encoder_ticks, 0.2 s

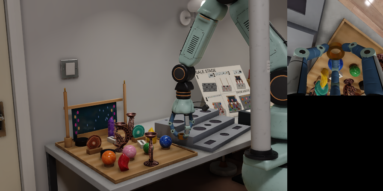R joints -19 22 128 -2 25 -76, 356 125 78, 0 1 -100, -12 99 1, 33, tips 0 -24 147, 22 12 146, -22 13 146. Torso joints 319. Base. Camera -583 952 469, 81 -55 -18, -56 -83 -2
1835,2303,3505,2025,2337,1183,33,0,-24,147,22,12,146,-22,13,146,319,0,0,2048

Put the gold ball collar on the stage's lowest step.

1883,2278,3519,2026,2351,1235,18,0,-12,142,7,4,140,-6,3,139,319,0,0,2048
